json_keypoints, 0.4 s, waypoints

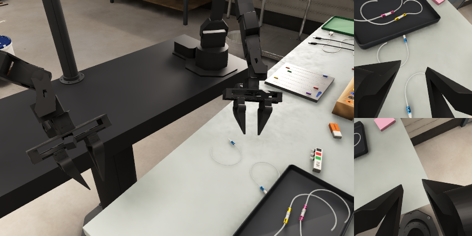R 372 -202 152, 59 2 -81, -1 -100 -3, 28. L 451 196 96, 49 -51 -70, -65 -76 10, 36. Camera 729 -308 572, -58 52 -63, 66 75 0
{"right": {"points": [300.7, -203.7, 248.4, 371.9, -177.8, 152.4, 371.5, -225.4, 151.0]}, "left": {"points": [392.2, 258.1, 180.6, 433.4, 175.5, 99.1, 469.4, 217.4, 93.7]}}

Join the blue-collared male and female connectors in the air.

{"right": {"points": [300.3, -203.1, 249.2, 371.7, -177.4, 153.2, 371.3, -224.7, 152.0]}, "left": {"points": [286.2, 248.1, 170.3, 348.7, 186.3, 84.0, 368.2, 238.0, 78.9]}}
